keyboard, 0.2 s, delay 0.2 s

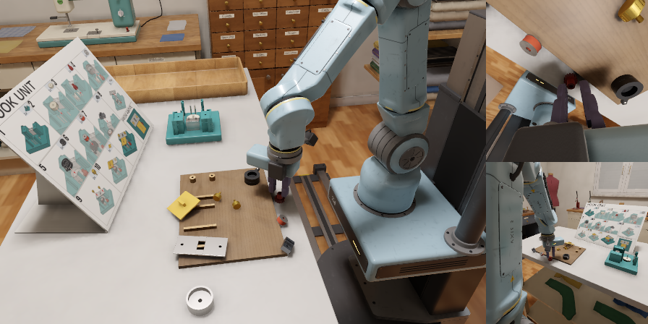R 71 509 598, 0 100 1, -87 0 49, 18. Camera 542, -2 59 81, 100 3 0

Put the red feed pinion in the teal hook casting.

> f1
